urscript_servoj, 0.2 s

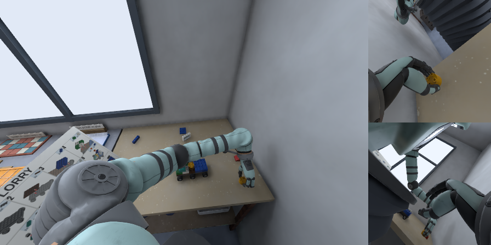R joints -33 33 -11 136 136 -58 -81, 198 -103 156, 29 82 -50, 17 47 87, 35, tips 13 16 104, 18 63 106, 4 64 105. L joints 53 19 -38 66 117 -113 -49, 467 47 51, 1 1 -100, 59 81 1, 26, tips 13 -20 104, 20 -58 105, 6 -58 105. Torso joints 283. Base. Head 40 35. Camera 104 55 623, 58 53 -63, 64 -77 -6
servoj([-0.5747, 0.5734, -0.1945, 2.3706, 2.3784, -1.0143, -1.4096]) # right
rq_move(144) # right
set_thumb([0.013, 0.016, 0.104]) # right
set_index([0.018, 0.063, 0.106]) # right
set_middle([0.004, 0.064, 0.105]) # right
servoj([0.9276, 0.3313, -0.6548, 1.1453, 2.0379, -1.9705, -0.8497]) # left
rq_move(173) # left
set_thumb([0.013, -0.020, 0.104]) # left
set_index([0.020, -0.058, 0.105]) # left
set_middle([0.006, -0.058, 0.105]) # left
set_torso([0.283])
set_base([0.000, 0.000, 0.0000])
set_head([0.6977, 0.6115])

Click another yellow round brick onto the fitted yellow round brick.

rq_move(145) # right
set_thumb([0.013, 0.015, 0.104]) # right
servoj([0.8683, 0.4673, -0.6495, 1.3173, 2.1463, -2.0326, -0.7904]) # left
rq_move(222) # left
set_thumb([0.014, -0.031, 0.102]) # left
set_index([0.019, -0.052, 0.104]) # left
set_middle([0.005, -0.052, 0.103]) # left
set_base([0.000, 0.000, -0.0003])
